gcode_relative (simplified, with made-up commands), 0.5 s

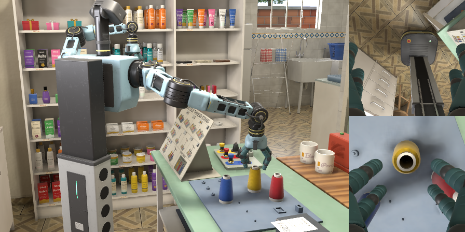R 131 -683 134, 20 5 -98, 24 -97 0, 56, tips 19 -36 131, 19 36 131, -19 36 131, -19 -36 131. L 472 146 438, 0 0 -100, 0 -100 0, 112, tips 19 66 131, 19 -66 131, -19 -66 131, -19 66 131. Base. Camera -1235 -1100 672, 84 48 -24, 50 -87 -1

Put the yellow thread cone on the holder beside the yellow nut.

T1 G91 G1 X-0.1 Y0.2 Z-29.1 A0.0 B0.0 C0.0 S56.4
